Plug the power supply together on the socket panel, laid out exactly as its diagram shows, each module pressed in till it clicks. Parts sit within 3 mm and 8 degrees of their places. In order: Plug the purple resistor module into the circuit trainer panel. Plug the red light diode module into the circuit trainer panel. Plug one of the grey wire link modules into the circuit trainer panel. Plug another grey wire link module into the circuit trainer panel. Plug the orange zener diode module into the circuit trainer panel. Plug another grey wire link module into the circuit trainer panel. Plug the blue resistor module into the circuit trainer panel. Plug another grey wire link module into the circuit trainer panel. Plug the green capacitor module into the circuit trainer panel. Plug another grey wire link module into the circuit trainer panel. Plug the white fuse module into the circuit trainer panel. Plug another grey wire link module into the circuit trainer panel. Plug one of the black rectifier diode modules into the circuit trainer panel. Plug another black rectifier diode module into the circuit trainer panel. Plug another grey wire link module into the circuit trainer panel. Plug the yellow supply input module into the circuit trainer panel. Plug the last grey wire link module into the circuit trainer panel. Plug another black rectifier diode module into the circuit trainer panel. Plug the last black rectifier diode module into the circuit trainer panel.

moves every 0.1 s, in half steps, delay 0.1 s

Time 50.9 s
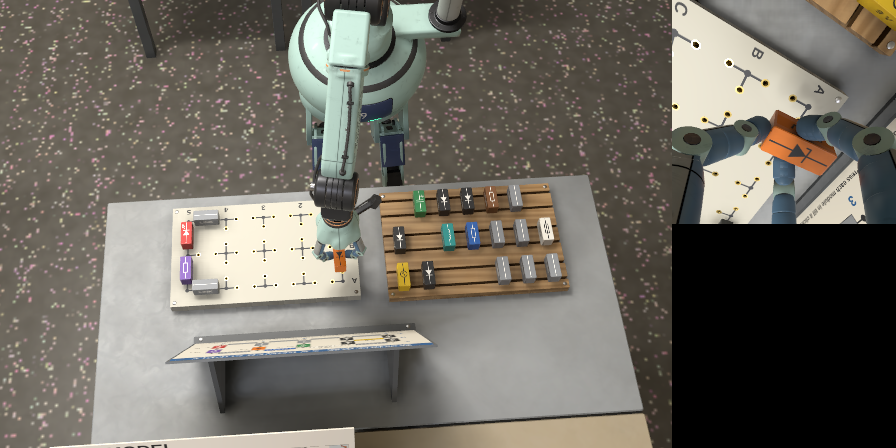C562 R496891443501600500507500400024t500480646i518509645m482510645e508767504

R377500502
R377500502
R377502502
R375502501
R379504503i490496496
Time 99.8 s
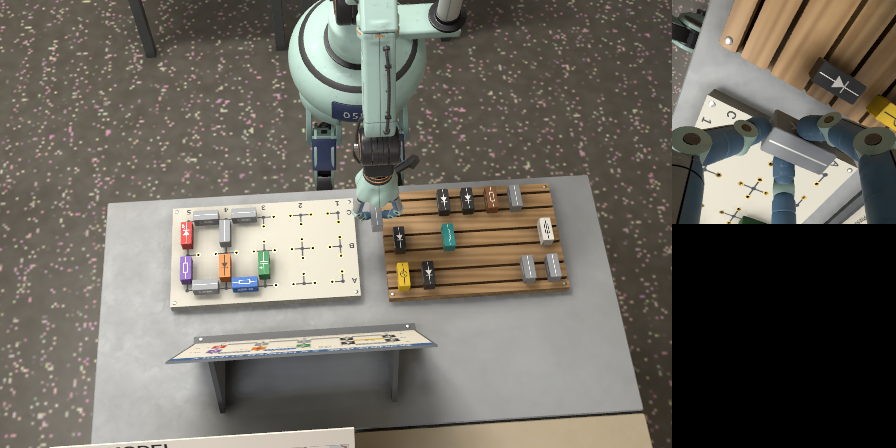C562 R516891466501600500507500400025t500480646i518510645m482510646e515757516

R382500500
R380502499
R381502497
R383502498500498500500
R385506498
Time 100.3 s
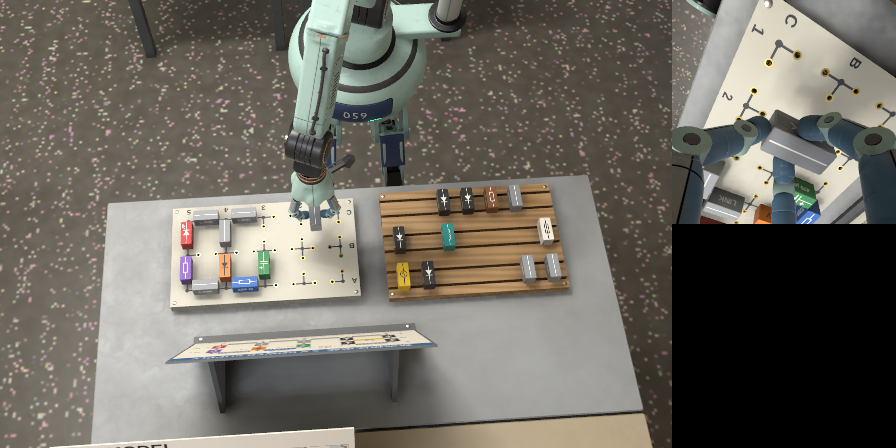C562 R486891467500600500507500400025t500480646i518510645m482510646e504759515

R400516497
R420526499i490496496m511495495
R446530499
R469530498
R487526500
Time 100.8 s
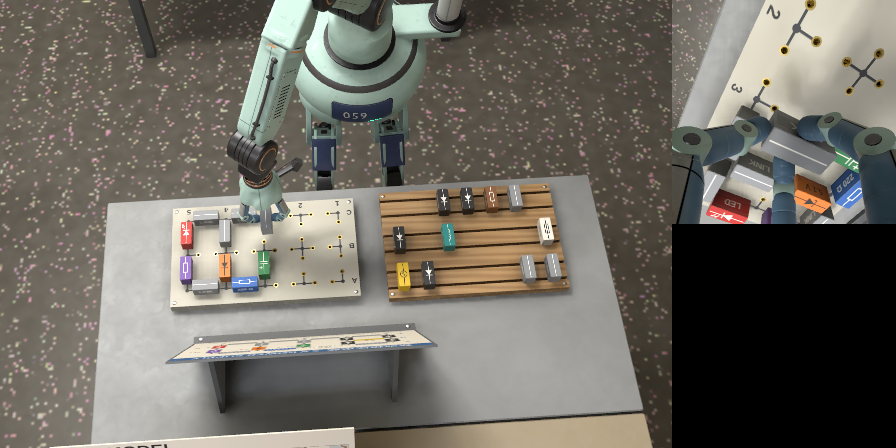C562 R461897467501600500507500400025t500480646i518510645m482510646e491766510

R496520499
hold
R500502500
hold
hold
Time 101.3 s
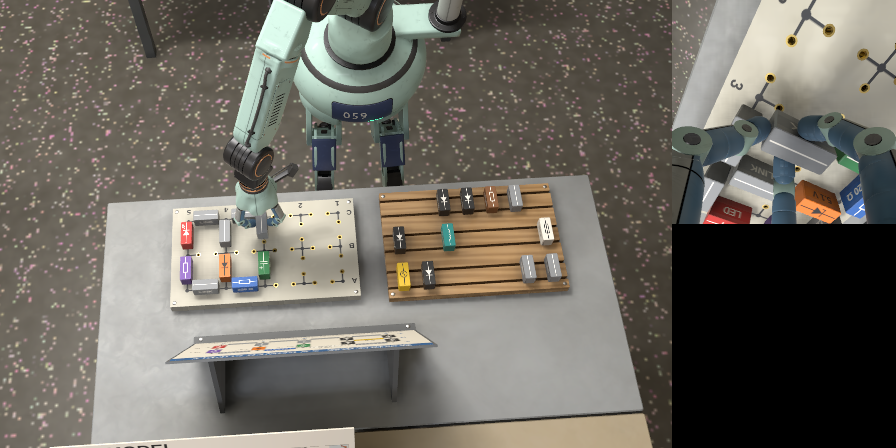C562 R460900467500600500508500400025t500480646i518510646m482510646e490767508

R500510500499504502500t500509497i487494495m514494494
R500518500500506500500t500515493i480489489m522489488
R500518500t500519490i475487485m525487484
R498516499m525486484
R500516500
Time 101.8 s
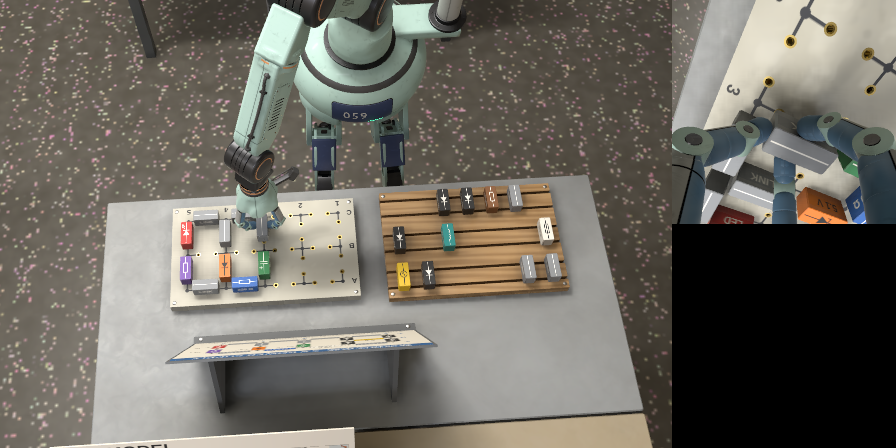C562 R460904467500600500505500400023t500482645i517510646m483510645e489769507

R500516500t500517491
R501520498m525487484
R501526496
R502528494
R500532494t500518491i476487486m524487486
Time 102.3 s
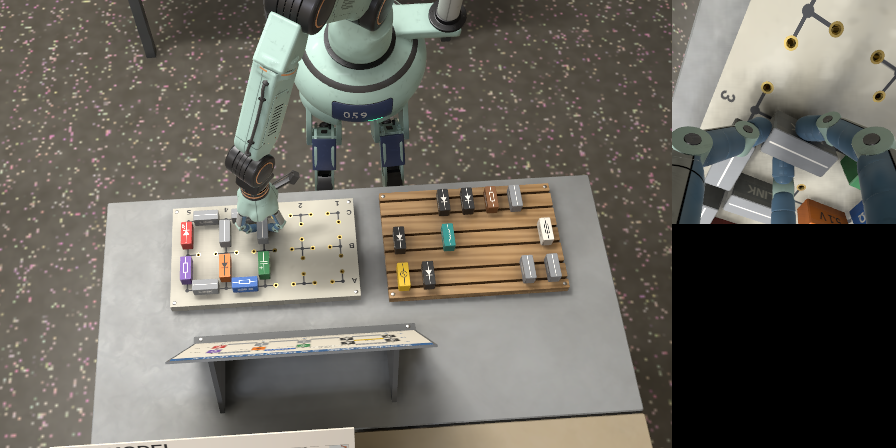C562 R460908467500600500505500400022t500481645i517509645m483509645e488772505

R500526494
hold
hold
R501514498
R499508502t500514494i481492491m518491491
R499506502t500505498i493497497m507497497
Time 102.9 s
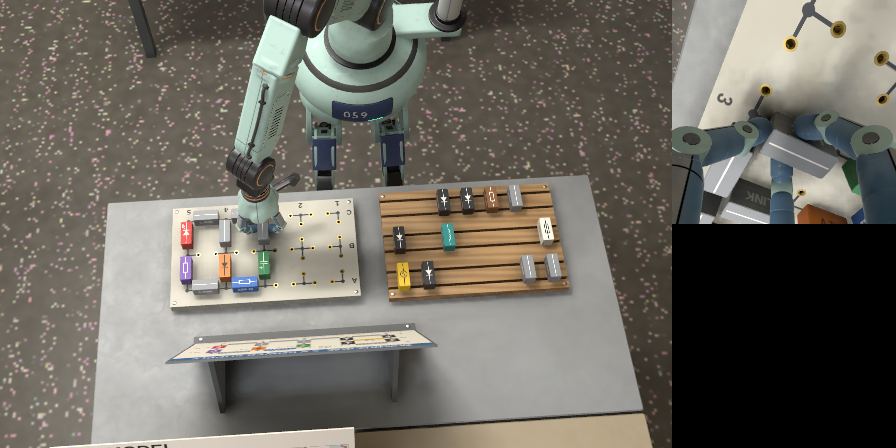C562 R460909467500600500505500400021t500481645i517507644m484507644e487773504

R500504500t500498500i501500500m499500500
Rt500496500i502501500m498501500
R500500500t500496500i503501500m497501500
R500484500
R503466499
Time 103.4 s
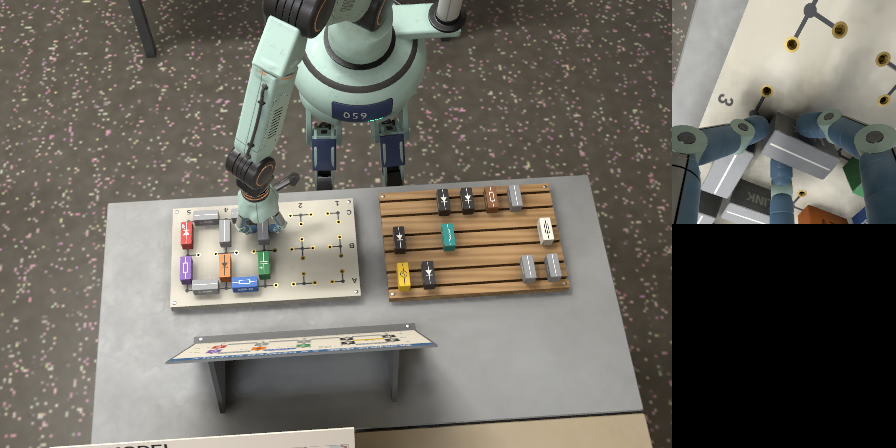C562 R460909467500600500505500400027t500478645i520508645m481508645e487772504

R521450500t500499500i501502500m498502500
R542440499t500497501i502503501m497503501
R577452502i502504501m497504501
R605470501t500497501
R622484500t500498501i501502501m498502501
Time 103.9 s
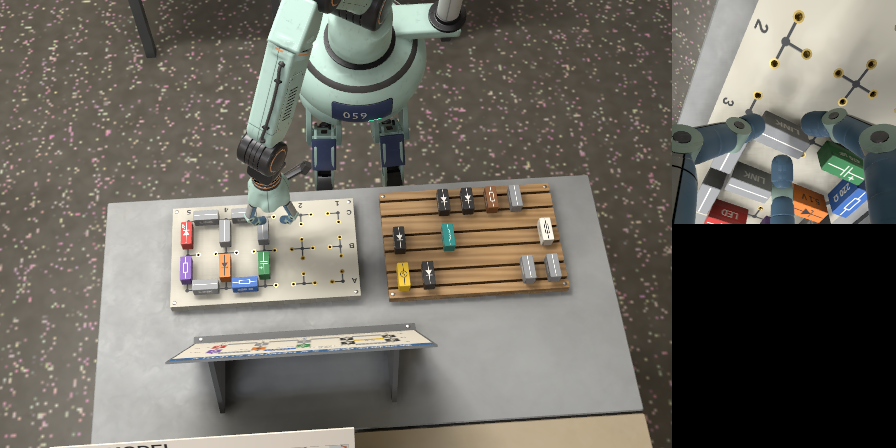C562 R473896467500600500505500400035t500474646i523512646m477512645e499762512

R626496501
R627500504
R625500503
R624502500500498500500i500501500
R628502500
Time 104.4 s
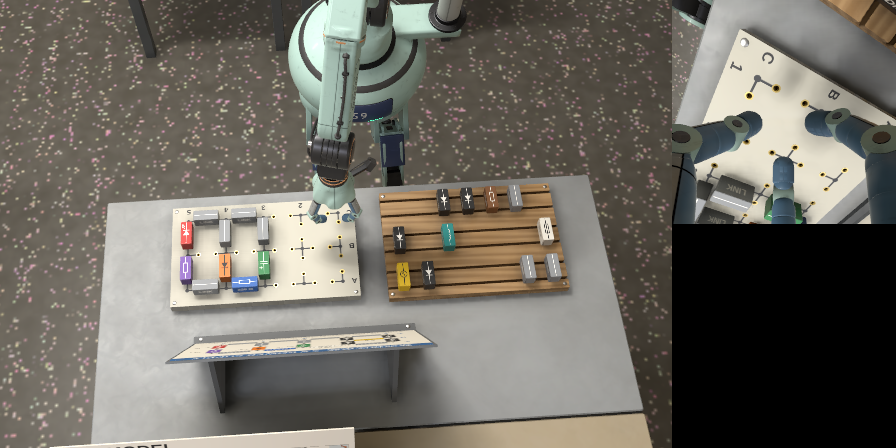C562 R503894467500600500505500400039t500472647i524513647m476513646e511759514

R628500500
R628500502
R628502502
R626502499
R626502499501498498500
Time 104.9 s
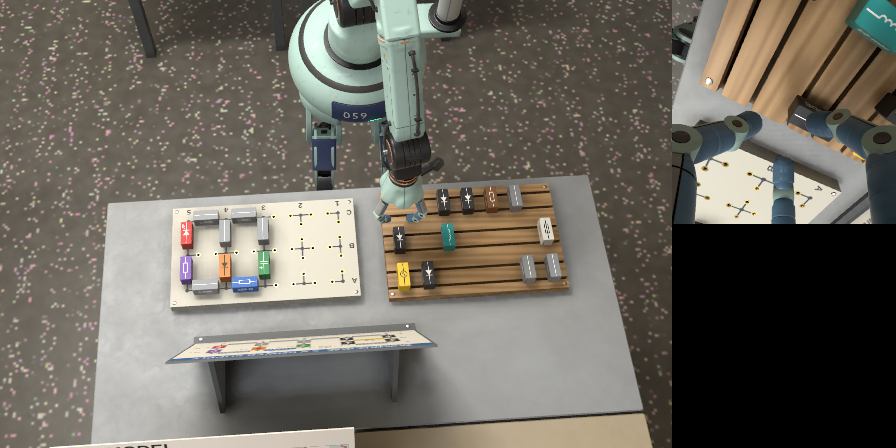C562 R542895467499600499506500400039t500472647i524514647m476513646e529760513

R628500500
R628502500
R626502499
R626502501
R626502501
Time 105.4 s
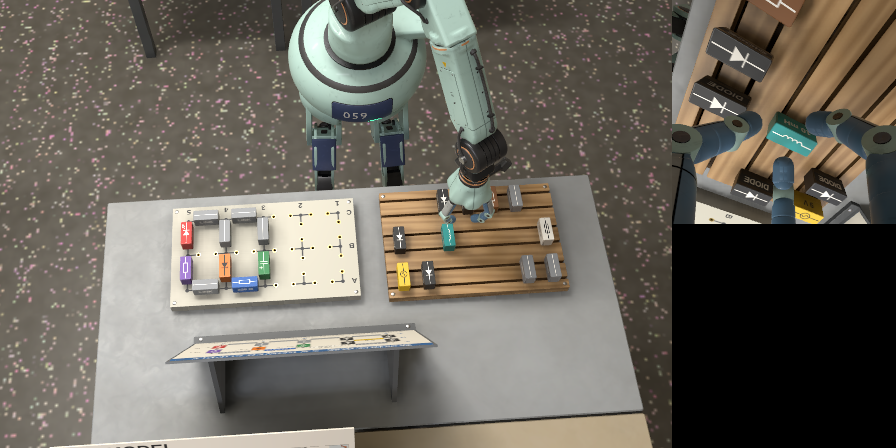C562 R577894466499600500506500400039t500472647i524514647m476513646e546766512

R626502499
R622502500501498498500
R609508500
R590516500
R565522500
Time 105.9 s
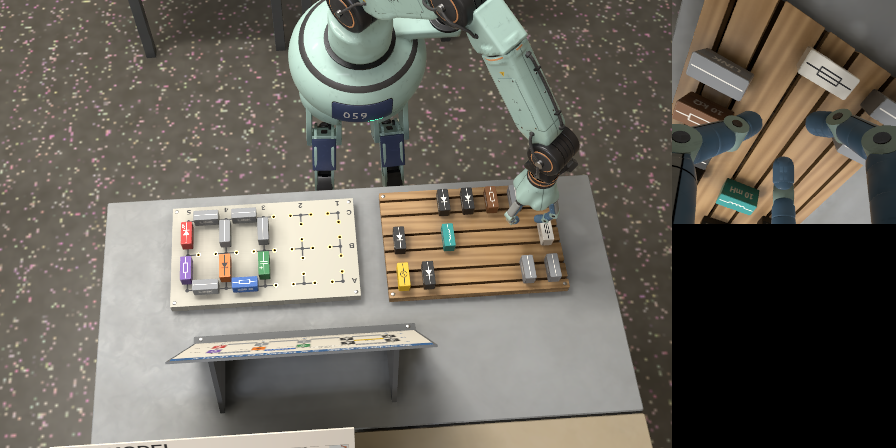C562 R607895466499600500507500400039t500472647i524514647m476513646e559775511

R544524500
R521522500
R508518501
R503510499
hold
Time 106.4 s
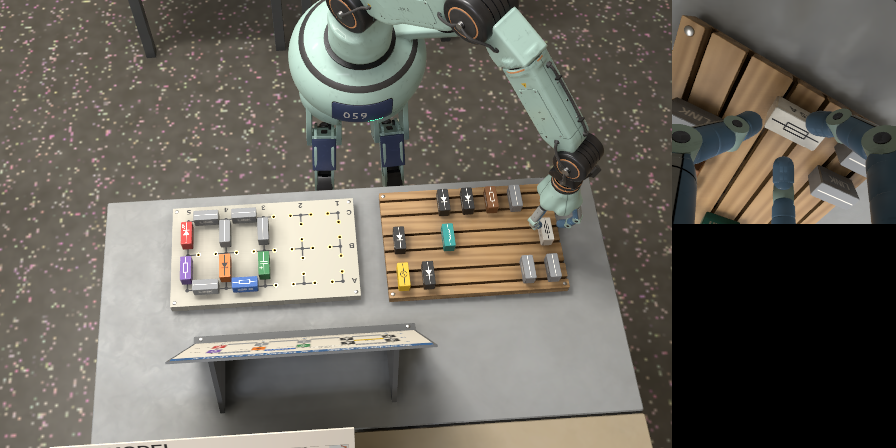C562 R617901466500600500507500400039t500472647i524514647m476513646e567782509

hold
hold
R498508499
R498518499500502500500
R500524500
R500526500t500506500i495497500m505498500
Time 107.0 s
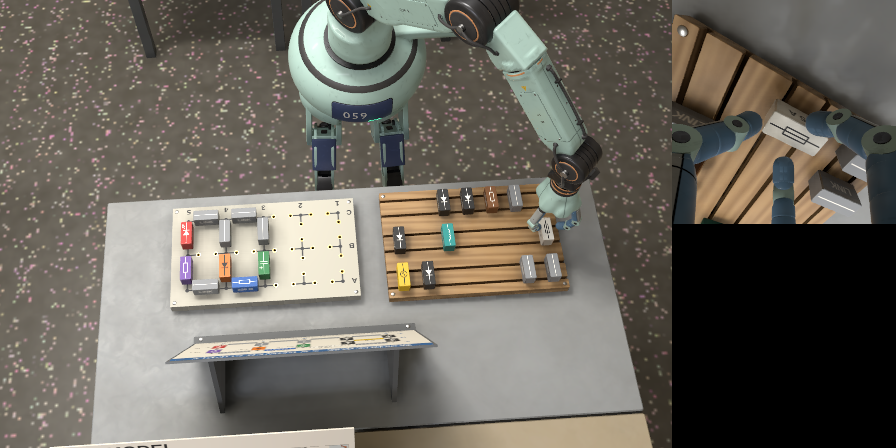C562 R617903466500600500506500400039t500472647i524514647m476513646e567784508

R500522500t500502499i498498499m502500499
R500516500t500505498i493496497m506497498
R500508500t500505500i496497500m504498500
Rt500503501i498499501m502499501
Rt500498501i501501501m499501501
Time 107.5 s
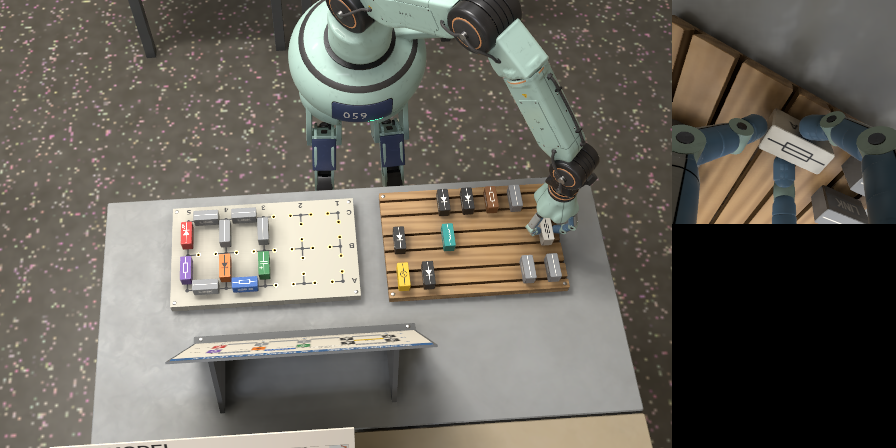C562 R617908466500600500506500400028t500478646i519511646m481511646e568786507

R500498500t500500499i496498498m504498498
R500486500t500504497i493496496m507496496
R498468499t500506497i491495496m509495496
R486446498500498500500t500507497i490495496m510495496
R468434494500496500500t500506498
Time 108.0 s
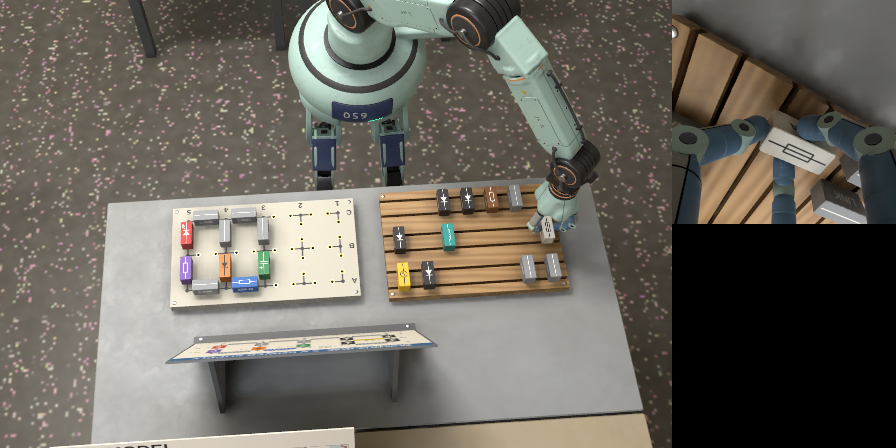C562 R617905466500600500506500400026t500479645i518510645m482510645e567784508

R435438485500488500500
R406456478500476500500
R387476472500466500500
R380492469502460501500
R377498470502458501500
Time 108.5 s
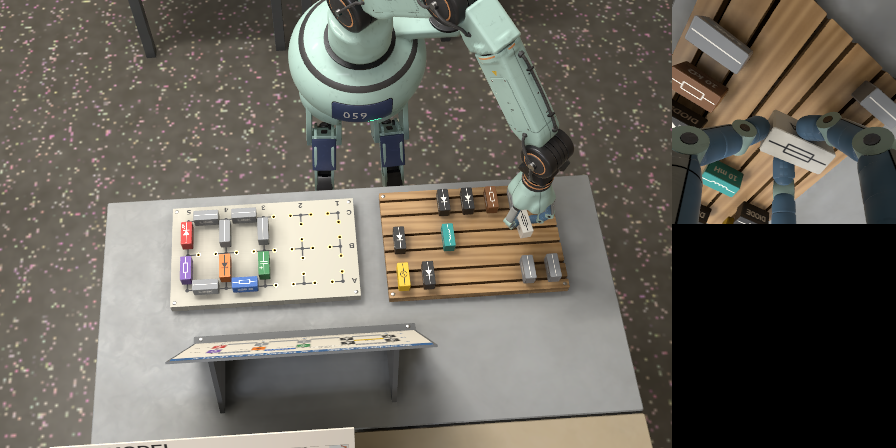C562 R597891461501600499523499403025t500479645i517509645m482510645e553771510

R379500471499458502500
R379500471499458502500
R379500471499458502500
R380500469500458500500
R379500471500458500500
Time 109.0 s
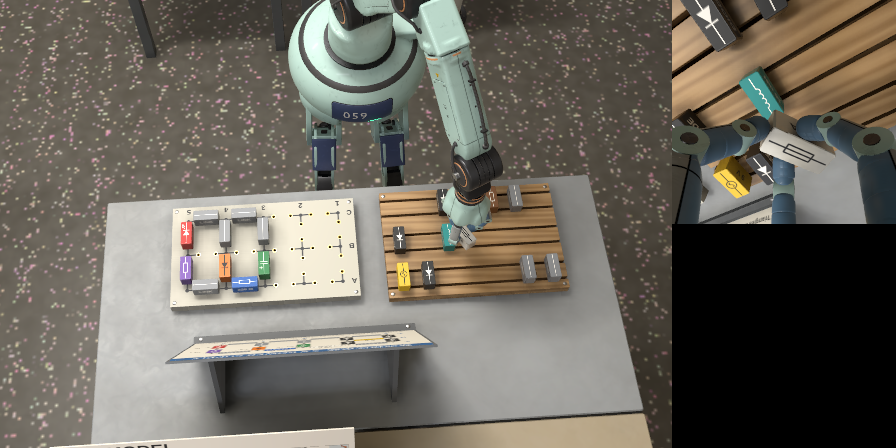C562 R560891453501600500562499422025t500479645i517509645m482510645e534766508

R379500471499458502500
R381500472499458502500
R382500470499458502500
R380500469499458502500
R379502471499458502500
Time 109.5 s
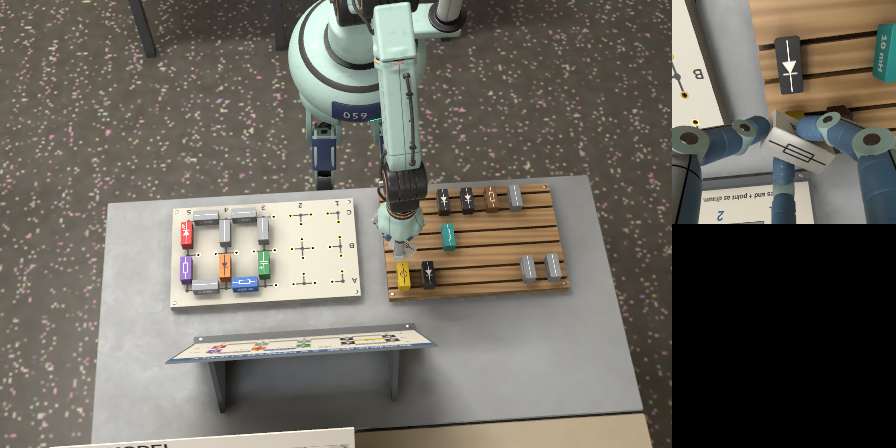C562 R527891445501600500588499452025t500479645i517509645m482510645e520766505

R377500470499456502500
R378500469499456502500
R380502469499458502500
R382502470500460500500
R385504471500464500500
